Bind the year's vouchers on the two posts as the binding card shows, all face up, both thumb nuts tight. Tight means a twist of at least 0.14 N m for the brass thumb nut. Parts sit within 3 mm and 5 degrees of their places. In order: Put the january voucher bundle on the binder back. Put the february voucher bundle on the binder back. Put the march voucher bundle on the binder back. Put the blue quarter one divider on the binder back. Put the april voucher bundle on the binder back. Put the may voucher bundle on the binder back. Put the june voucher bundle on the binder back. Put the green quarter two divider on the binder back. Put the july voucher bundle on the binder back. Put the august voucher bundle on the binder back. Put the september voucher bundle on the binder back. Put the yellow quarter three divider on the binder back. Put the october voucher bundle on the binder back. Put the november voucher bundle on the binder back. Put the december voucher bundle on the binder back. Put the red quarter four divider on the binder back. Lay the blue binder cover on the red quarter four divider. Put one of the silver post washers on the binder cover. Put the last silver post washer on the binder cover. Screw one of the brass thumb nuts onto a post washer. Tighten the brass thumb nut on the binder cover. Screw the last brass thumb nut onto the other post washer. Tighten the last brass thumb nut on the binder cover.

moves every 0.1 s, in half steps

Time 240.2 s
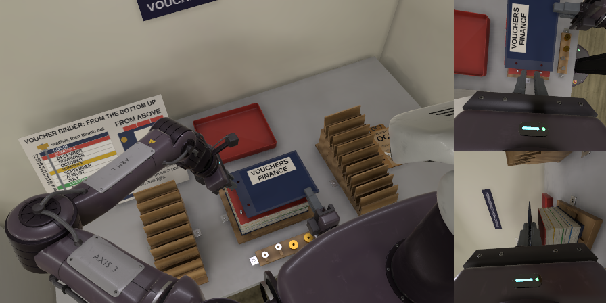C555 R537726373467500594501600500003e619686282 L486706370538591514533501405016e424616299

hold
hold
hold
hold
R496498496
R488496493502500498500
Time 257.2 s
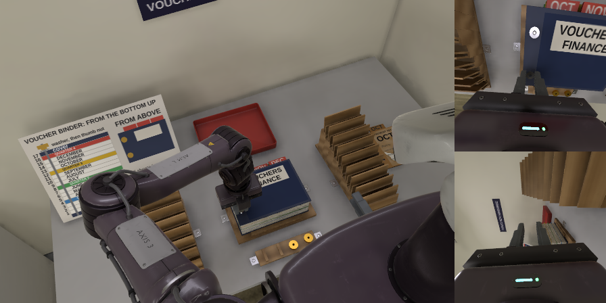C555 R566720363467500594506600502025e643671277 L490729361500600500594500533017e440629316

L500508498
L500508498
L500506498
L500504498
L500502498
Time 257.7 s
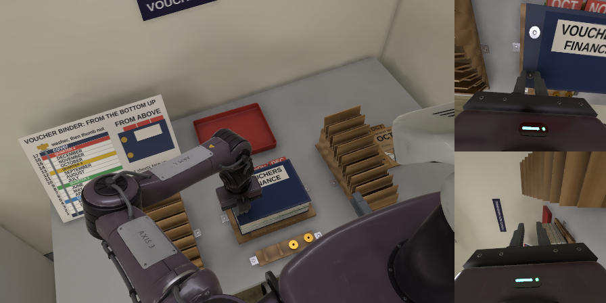C555 R566720363467500594506600502025e643671277 L490731361500600500594500533017e441630317

hold
hold
L500498498500500500515
L500498498500500500511
hold
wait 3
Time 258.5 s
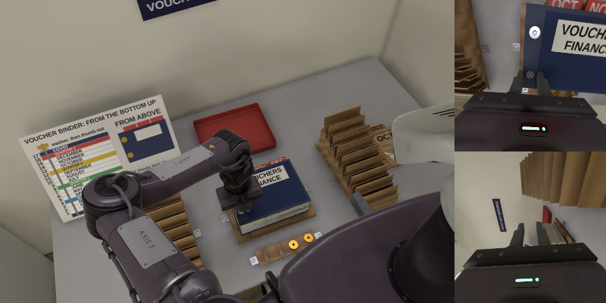C555 R566720363467500594506600502025e643671277 L490731361500600500594500533028e441630317

hold
L500492498500498500500
L504484496500494500500
L515478491502478500500
L529476484502458500508
L546482473500434500500e515506511
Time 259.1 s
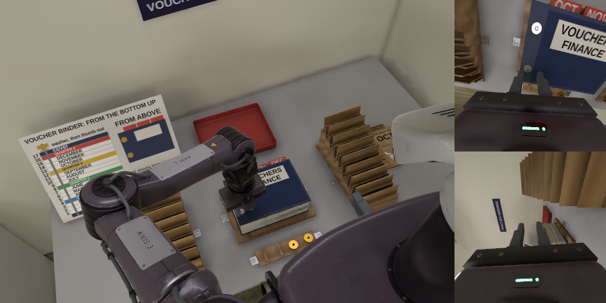C555 R566720363467500594506600502025e643671277 L493727359500600501587500549028e440630316

L562490466500414500500e523498521
L566496464500404500500e530492526
L566502466500402500500e534492528
L564516466500400500500e536510524
L560528466500400500500e537536516
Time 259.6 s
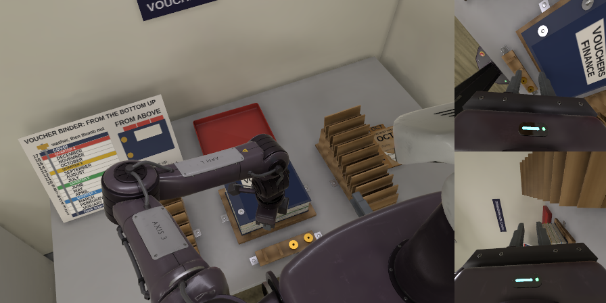C555 R566720363467500594505600502025e643671277 L511727350500600500518500598036e449630323

L556536468500400500500e537554508
L556540470500404498500e541538511
L548544473500416500500e539530512
L537542478502432500500e532536504
L521532485502458500500
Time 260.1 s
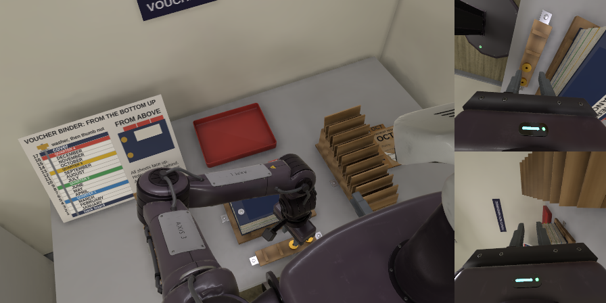C555 R566720363467500594505600502025e643671277 L525739343500600500440500580036e459642325

L509520491500482500500
L502510496
L500504498
L498500500500500498500
hold
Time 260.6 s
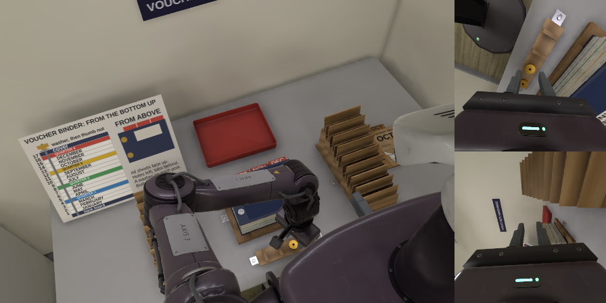C555 R566720363467500594505600502025e643671277 L526742342500600500433500575036e460644325

hold
hold
L500510496
L500522496
L500534496
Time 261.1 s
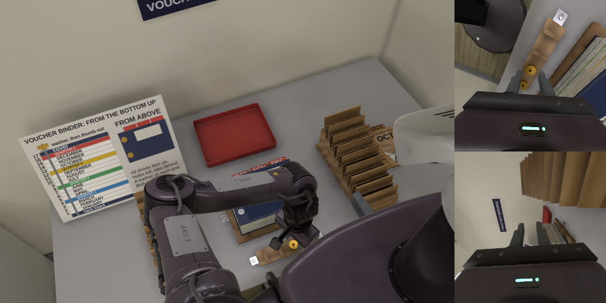C555 R566720363467500594505600502025e643671277 L526744342500600500433500574036e461646324

L498538498
L498528498
L500514498502500500464
hold
hold
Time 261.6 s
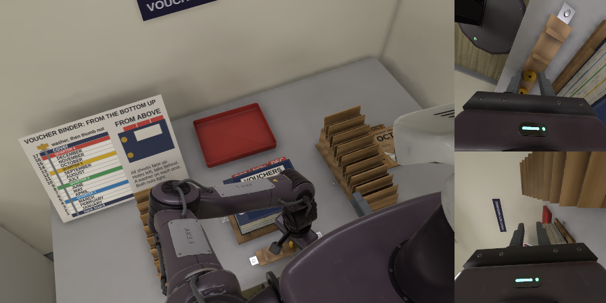C555 R566720363467500594505600502025e643671277 L526751342500600500433500574036e462649323

hold
hold
hold
hold
L500492498
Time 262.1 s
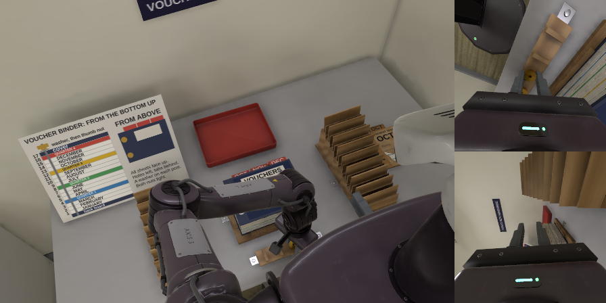C555 R566720363467500594505600502025e643671277 L526751342500600500433500575025e462649323

L498480498500498500500
L492458503500492500500
L485438509500484500500
L475420518500472500500e475448510
L468408526500462500500e475416518
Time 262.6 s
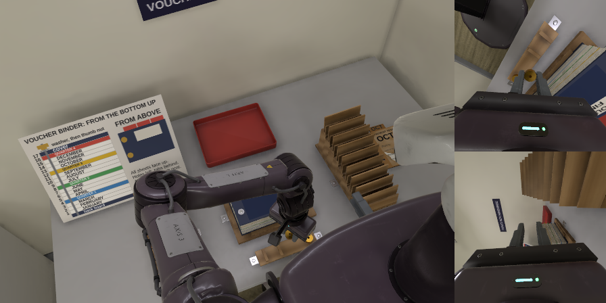C555 R566720363467500594506600502025e643671277 L522735346500600501422500562025e457642324

L462410532500458500500e477404516
L456424537498456500500e476418506
L445450546498458500500e474452494
L435474554500460500500e471480486
L430490561500460500500e475490486
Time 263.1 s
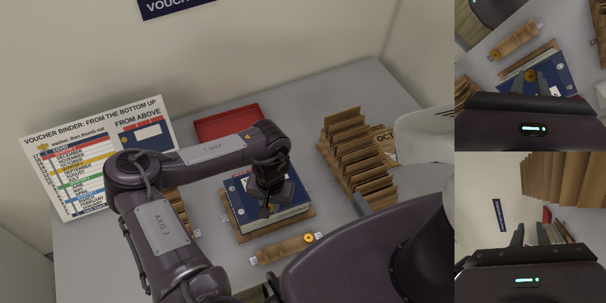C555 R566720363467500594505600502025e643671277 L508720359500600500404500527025e450624324

L428496563500460500500
L428498563502462500500
L430498563502462500500
L432500558500462500500
L435502554500466500500
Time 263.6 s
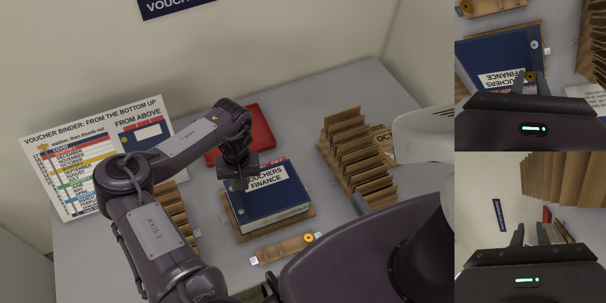C555 R566720363467500594506600502025e643671277 L488721377500600500400500490025e446624322

L453504541502476502500
L471506524502484502500
L487506509
hold
L502502498
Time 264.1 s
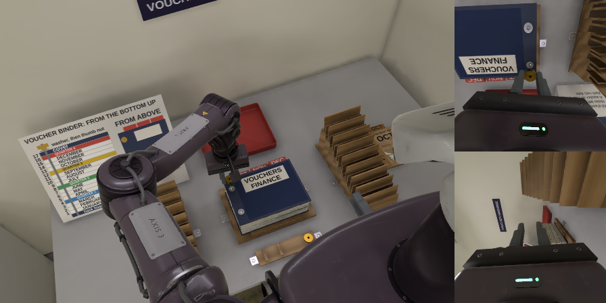C555 R566720363467500594506600502025e643671277 L483722382500600501402500480025e447626323

hold
hold
hold
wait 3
L500502494
L499508492
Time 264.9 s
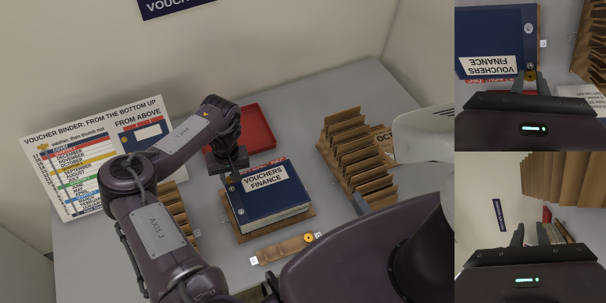C555 R566720363467500594506600502025e643671277 L483723381500600501402500480025e447626323

L501516490
L503520490
L501518492
L500514496502500500500
L500510496
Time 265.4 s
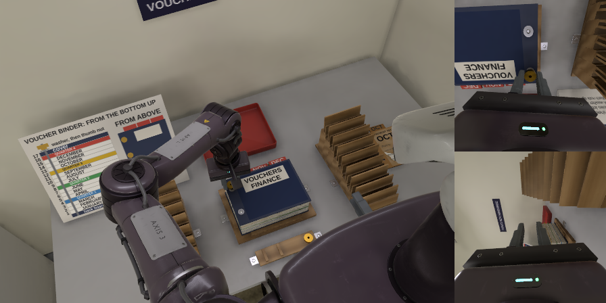C555 R566720363467500594506600502025e643671277 L483728380500600501402500480025e447629322

L500508496e504500504
L500506498
L500502498
L500500498
hold
hold
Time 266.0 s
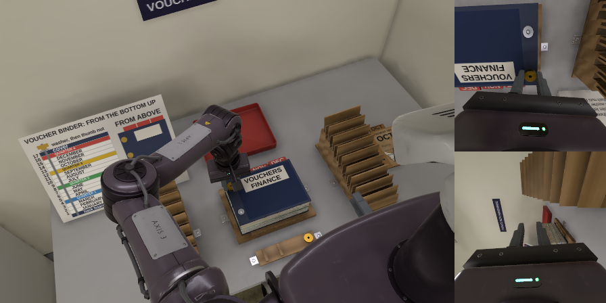C555 R566720363467500594506600502025e643671277 L483729380500600501402500480025e448629322

L500500498500546500500
L500500498500594500500
L500500498500610502500e511470511
L500500498500610502500
L500500498500612502500
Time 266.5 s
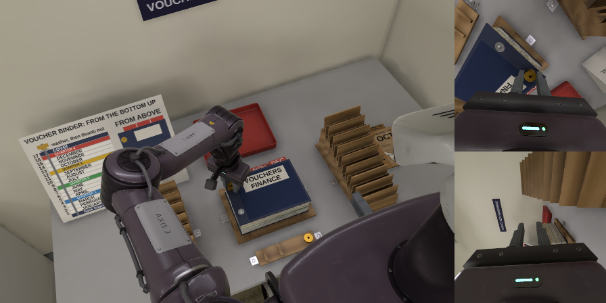C555 R566720363467500594506600502025e643671277 L484729380500600501422500563025e449623324

L500500498500610502500e517468513
L500500498500610502500
L500500498500612502500
L500500500500612502500e513486509
L500500500500610502500e508496505
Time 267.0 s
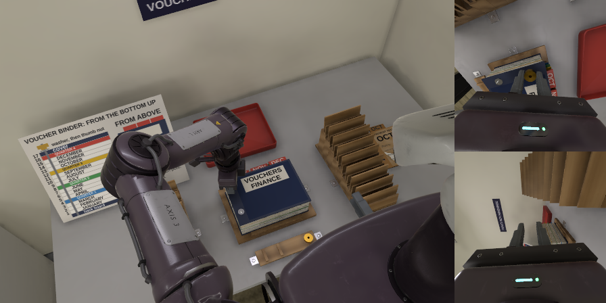C555 R566720363467500594505600502025e643671277 L484729380500600500517500599025e453616327

L500500500502610502500e500502502
L500500500502610500500e498502500
L500500500500612500500e504500502
L500500500500612502500e504500504
L500500500500610502500e502504502
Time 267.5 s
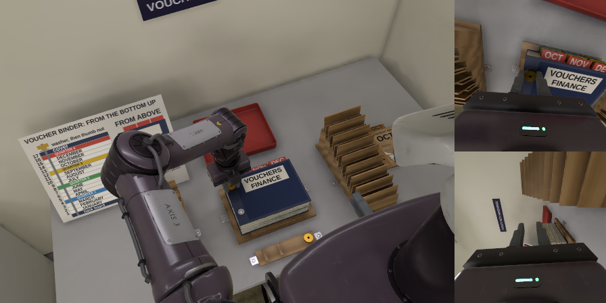C555 R566720363467500594506600502025e643671277 L484729380499600501594500534025e453616327

L500500500500612500500e502500502
L500500500500612500500e502500502
L500500500500610502500e504504502
L500500500500610500500e498506502
L500500500500612500500e500502502
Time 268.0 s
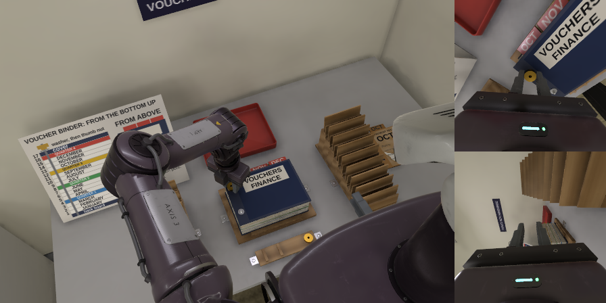C555 R566720363467500594506600502025e643671277 L483729380500600501575500434024e453616327

L500500500500610502500e500506502
L500500500500610502500e502502504
L502500500500612500500e502500504
L502500500500612500500
L502500500500610500500
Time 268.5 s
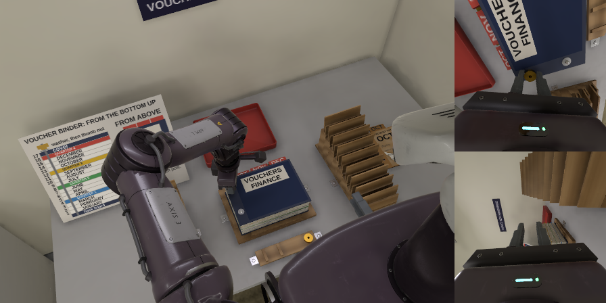C555 R566720363467500594506600502025e643671277 L483729380500600501480501402024e454614327

L502500500500604500500
L500500500500564500500
L500500500502522500500
hold
hold
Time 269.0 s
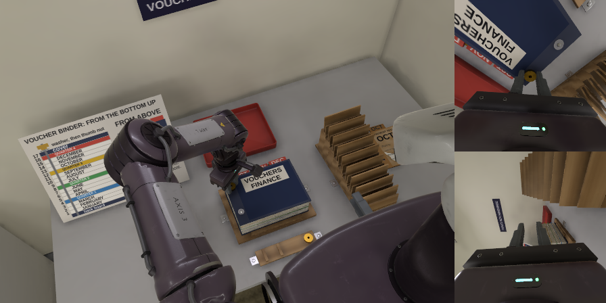C555 R566720363467500594506600502025e643671277 L483729380500600501444501417024e457610328

L500500500500500500514
L500500500500500500509
hold
hold
L500498496500490500500
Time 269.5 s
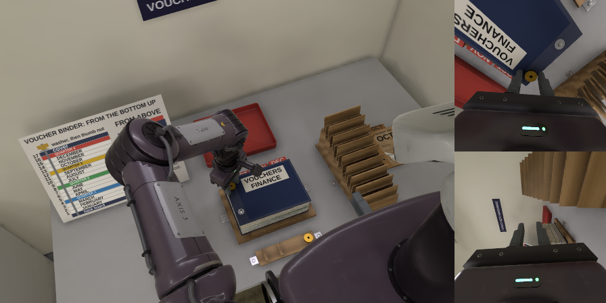C555 R566720364467500594506600502025e643671277 L483730380500600501444500417033e457611329

L500498496502450500500
L500498496502406500500
L498498496500388498500
L500500498500384498500
L500500498500384500500
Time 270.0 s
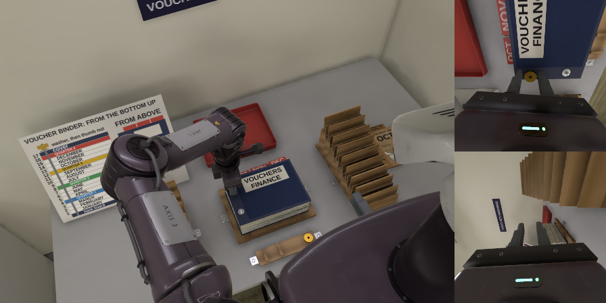C555 R566720363467500594506600502025e643671277 L484730380500600501532501405033e452617326

L500498498502384500500
L498498498502386500500
L500500496500386498500
L500500496500384498500
L500500498500384500500
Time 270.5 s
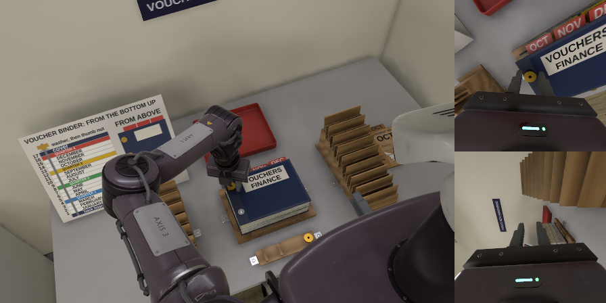C555 R566720363467500594506600502025e643671277 L483730380500600501599500486033e448627323

L500498498500386500500
L500498498502386500500
L500498498502384500500
L500500498500384500500
L498500498500384500500e504520496
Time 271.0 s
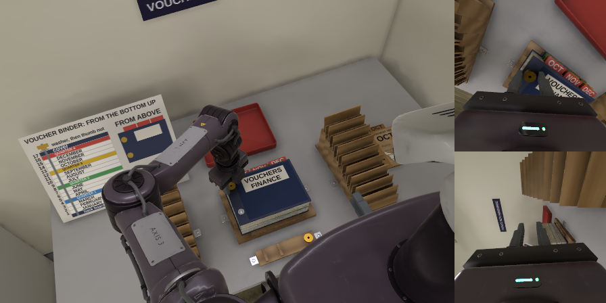C555 R566720363467500594506600502025e643671277 L483730380500600501558500582033e447635321

L500500498500386500500
L500498498502386498500e500508498
L500498496502384498500
L500498498500384500500e504502502
L500500496500384500500e506498506
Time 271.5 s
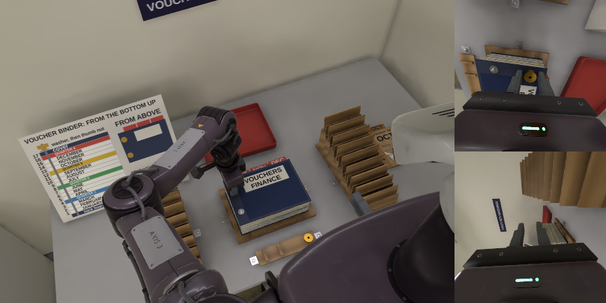C555 R566720363467500594506600502025e643671277 L483730380500600501453499588033e447638320

L502498500502384500500e502498502
L500498498500384498500e502498502
L500498498500386498500e502502500
L500498498500392500483e502498500
L500500496500432500500
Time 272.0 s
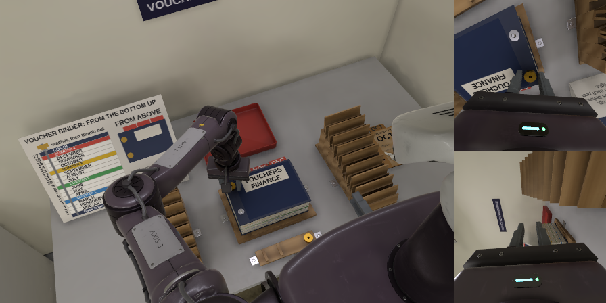C555 R566720363467500594506600502025e643671277 L484730380499600501400499506033e447637320

hold
hold
hold
L500498498
L500498498500508500500
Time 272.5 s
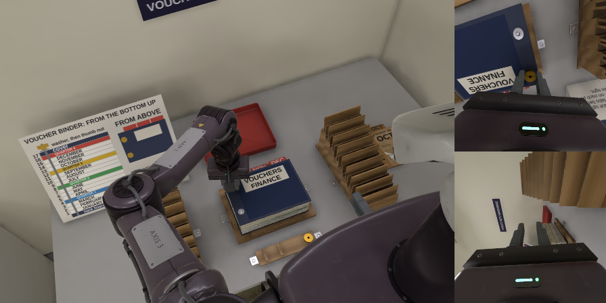C555 R566720363467500594506600502025e643671277 L484730380500600501400500503023e447637320

L500498498500548500500e500482506
L500498498500592500504
L500498498500612500500
L500498498500614502500
L500498498500614502500e509470513
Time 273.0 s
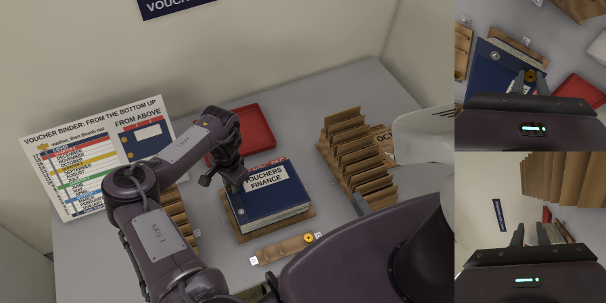C555 R566720363467500594506600502025e643671277 L484730380500600501440499580023e447632322

L500498498500616502500
L500498498500616502500
L500498498500616502500
L500498498500616502500e513468513
L500498500500616502500
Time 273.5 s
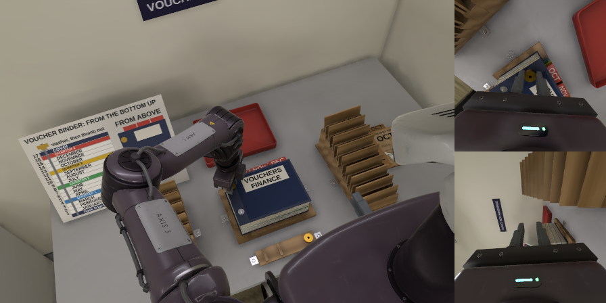C555 R566720363467500594506600502025e643671277 L484730380500600501545499590023e449623324

L500498500500616502500
L500498500500616502500e521466513
L500498500500616502500
L500498500500614502500e513482509
L500498500500614502500e506498504
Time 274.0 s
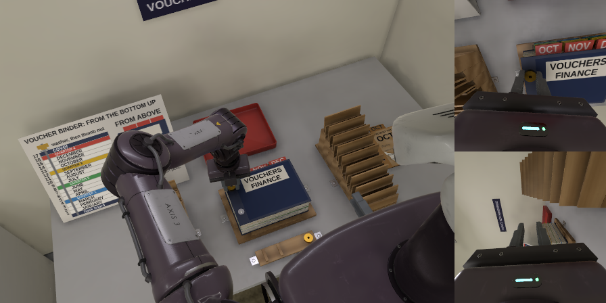C555 R566720363467500594506600502025e643671277 L483730380500600501600500501023e453616327

L500498500500616502500e502504502
L500498500500616502500e502504502
Re502502502 L500498500500616500500e502500500
L500498500500616500500e502500502
L500498500502616502500e502498502
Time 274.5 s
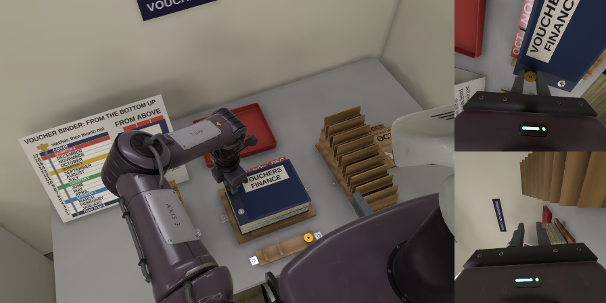C555 R566720363467500594506600502025e643671277 L483730380500600501546501411023e453616327

L500498500502616502500e500502500
L500498500500616502500
L502498500500616500500
L502498500500608500500
L500498498500568502500
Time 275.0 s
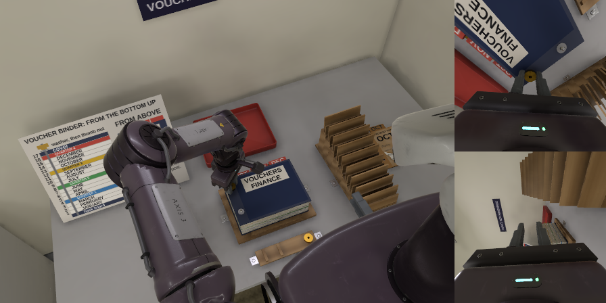C555 R566720363467500594506600502025e643671277 L483730380500600501447501415023e456611328

hold
hold
L500498498500500500500
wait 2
L500498498500500500514
L500498498500500500510
hold
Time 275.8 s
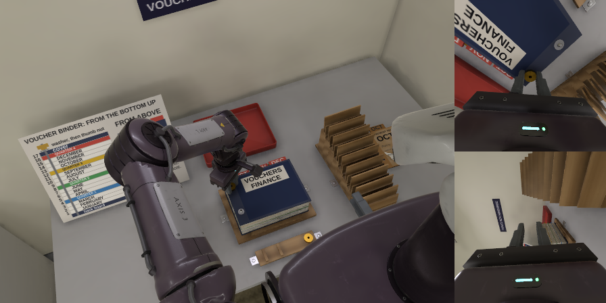C555 R566720363467500594506600502025e643671277 L483730380500600501444501417030e457610328

hold
L500498498500492500500
L500500498500452500500
L500500496500410500500
L498498496502392500500
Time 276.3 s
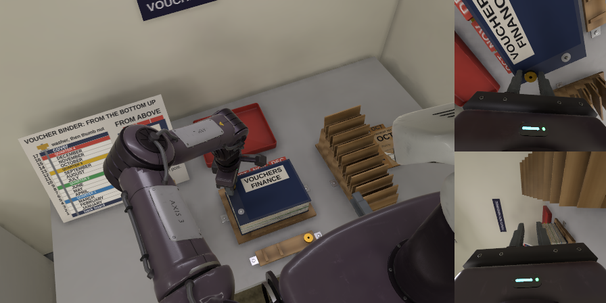C555 R566720363467500594506600502025e643671277 L484730380500600501486501401033e455613328

L498498498502390500500
L500500498500390498500
L500500498500390498500
L500498498502390500500
L500498496502390500500
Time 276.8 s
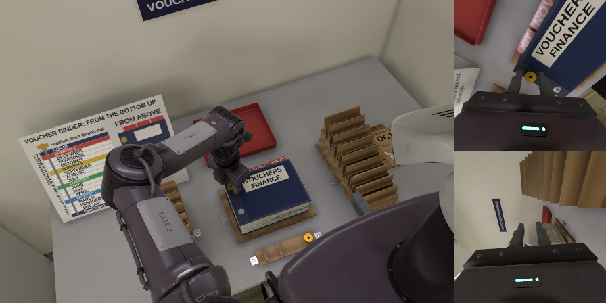C555 R566720363467500594506600502025e643671277 L484730380500600501579501439033e450622325

L500500496500390500500
L500500498500390498500
L500498498502390498500
L500498498500390500500
L500498498500390500500
